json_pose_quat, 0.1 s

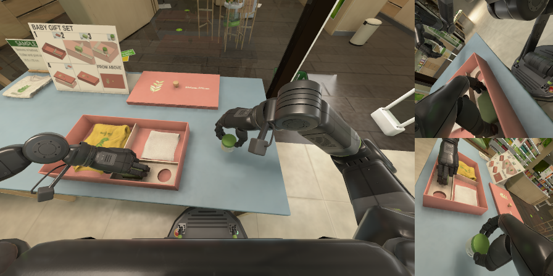R 345 -70 141, 1 0 -100, 61 79 1, 40, tips 15 19 124, 24 73 125, 6 74 126, -10 43 56, -22 41 51. L 276 267 36, 15 -2 -99, 7 100 -1, 79, tips 15 1 124, 24 -94 126, 6 -94 126, -10 -40 64, -22 -40 57. Base. Head 0 52. Camera 109 0 515, 54 0 -84, 0 -100 0
{"right": {"position": [0.345, -0.070, 0.141], "rotation": [0.003, 0.324, 0.946, 0.002], "gripper": 0.040, "thumb": [0.015, 0.019, 0.124], "index": [0.024, 0.073, 0.125], "middle": [0.006, 0.074, 0.126], "ring": [-0.010, 0.043, 0.056], "little": [-0.022, 0.041, 0.051]}, "left": {"position": [0.276, 0.267, 0.036], "rotation": [0.078, 0.032, 0.996, -0.007], "gripper": 0.079, "thumb": [0.015, 0.001, 0.124], "index": [0.024, -0.094, 0.126], "middle": [0.006, -0.094, 0.126], "ring": [-0.010, -0.040, 0.064], "little": [-0.022, -0.040, 0.057]}, "base": [0.000, 0.000, 0.000], "head": [-0.002, 0.909]}

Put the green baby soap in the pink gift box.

{"right": {"position": [0.345, -0.070, 0.142], "rotation": [0.004, 0.324, 0.946, 0.002], "gripper": 0.025, "thumb": [0.016, 0.033, 0.121], "index": [0.023, 0.066, 0.124], "middle": [0.006, 0.067, 0.124], "ring": [-0.010, 0.043, 0.055], "little": [-0.021, 0.041, 0.051]}, "left": {"position": [0.276, 0.267, 0.039], "rotation": [0.073, 0.032, 0.997, -0.007], "thumb": [0.015, 0.000, 0.124], "index": [0.024, -0.093, 0.126], "ring": [-0.010, -0.040, 0.066], "little": [-0.022, -0.040, 0.059]}}
